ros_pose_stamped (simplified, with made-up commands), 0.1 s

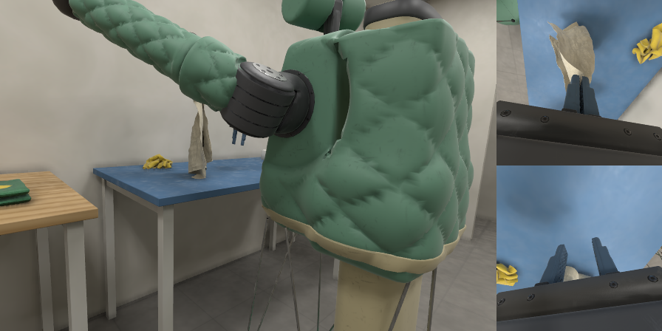R 738 -301 951, 0 17 -98, -94 -34 -6, 40. L 711 -17 1159, 2 -14 -99, 100 1 2, 2. Base. Camera -346 670 1040, 71 -69 -14, -69 -72 4
right_pose: {position: {x: 0.7384, y: -0.3013, z: 0.9509}, orientation: {x: -0.818, y: 0.569, z: 0.051, w: 0.071}}
right_gripper: {position: 0.0397}
left_pose: {position: {x: 0.7110, y: -0.0175, z: 1.1589}, orientation: {x: 0.703, y: 0.707, z: -0.044, w: 0.057}}
left_gripper: {position: 0.0022}
base: {forward: 0.0000, left: 0.0000, turn_left: 0.000}

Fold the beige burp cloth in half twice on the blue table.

right_pose: {position: {x: 0.7384, y: -0.3014, z: 0.9507}, orientation: {x: -0.818, y: 0.569, z: 0.051, w: 0.071}}
left_pose: {position: {x: 0.7181, y: -0.0194, z: 1.2073}, orientation: {x: 0.702, y: 0.707, z: -0.059, w: 0.069}}
left_gripper: {position: 0.0020}
